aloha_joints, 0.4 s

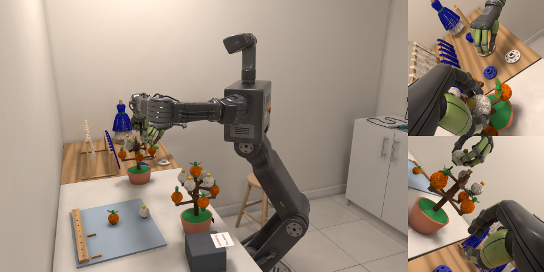R joints 52 40 -63 82 -48 36 98, 554 -58 142, 27 56 -78, 18 77 61, 20, tips 15 29 124, 24 64 126, 7 65 125, -10 40 66, -22 39 60. L joints 103 52 -102 105 102 -49 -4, 485 142 240, -4 -3 -100, -58 82 0, 31, tips 16 -22 124, 24 -67 125, 6 -69 125, -10 -43 56, -22 -42 51. Torso joints 452. Base. Camera -263 1544 721, 29 -91 -29, -95 -30 -1
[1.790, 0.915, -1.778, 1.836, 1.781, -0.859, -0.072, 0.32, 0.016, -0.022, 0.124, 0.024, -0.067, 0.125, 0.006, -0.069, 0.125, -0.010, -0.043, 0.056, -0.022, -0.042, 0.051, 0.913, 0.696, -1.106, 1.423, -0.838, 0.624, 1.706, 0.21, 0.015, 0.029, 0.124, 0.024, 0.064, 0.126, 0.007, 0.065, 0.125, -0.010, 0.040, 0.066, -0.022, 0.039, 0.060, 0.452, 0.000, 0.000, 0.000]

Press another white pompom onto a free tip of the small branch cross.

[1.767, 0.932, -1.775, 1.838, 1.776, -0.825, -0.092, 0.17, 0.018, -0.050, 0.115, 0.022, -0.054, 0.121, 0.005, -0.055, 0.120, -0.011, -0.043, 0.056, -0.022, -0.042, 0.051, 0.913, 0.696, -1.107, 1.423, -0.838, 0.624, 1.706, 0.21, 0.015, 0.029, 0.124, 0.024, 0.063, 0.125, 0.007, 0.065, 0.125, -0.010, 0.040, 0.065, -0.021, 0.039, 0.060, 0.452, 0.000, 0.000, 0.000]
